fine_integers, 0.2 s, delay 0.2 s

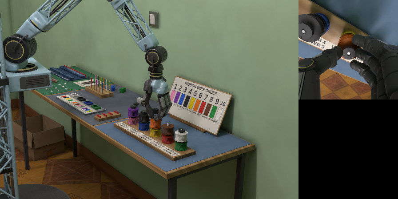R 567 -443 122, 1 0 -100, 56 -83 0, 23, tips 0 -23 176, 30 16 177, 0 23 178, -30 15 176. Base. Camera -384 -2140 821, 45 84 -31, 88 -47 1
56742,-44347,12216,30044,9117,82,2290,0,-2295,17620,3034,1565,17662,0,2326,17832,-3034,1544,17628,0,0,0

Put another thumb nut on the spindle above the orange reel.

56972,-44355,12089,31139,-3868,85,813,0,-1515,17393,3034,1556,17667,0,1303,17492,-3034,1602,17620,-7,0,-1
